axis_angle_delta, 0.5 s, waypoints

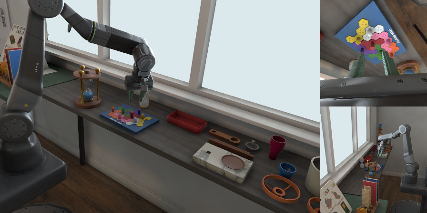R 479 -210 151, 22 31 -93, -81 58 0, 36. Base. Camera -320 -842 604, 77 48 -43, 57 -82 9

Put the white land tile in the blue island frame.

position: -0.4 -0.2 1.5; rotation: 0.16 0.12 -0.98 0.4
base: 0.0 0.0 0.0
